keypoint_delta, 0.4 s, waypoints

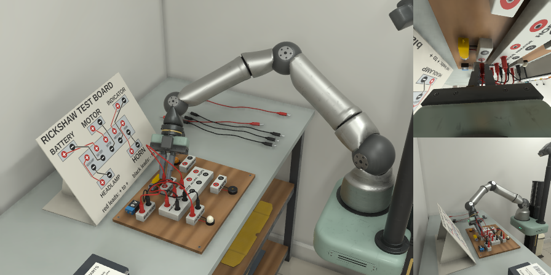R -142 980 1237, -15 71 -69, 98 0 -21, 10. Camera 1048, -1 56 83, 100 2 0

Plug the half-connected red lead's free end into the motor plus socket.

R500513500510500498490500502
